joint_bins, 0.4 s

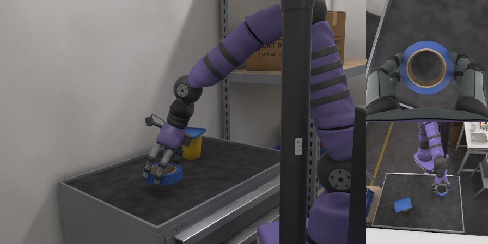R joints -61 9 4 118 1 31 86, 259 432 63, 14 35 -93, 92 -38 0, 92, tips 19 -56 148, 18 52 147, -18 58 147, -18 -60 147. Torso joints 520. Camera -741 372 425, 98 -1 -22, -2 -100 -5

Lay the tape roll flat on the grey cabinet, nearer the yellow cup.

125 162 107 76 134 146 125 156 128 128 128 128 128 128 128 128 128 128 128 128 128
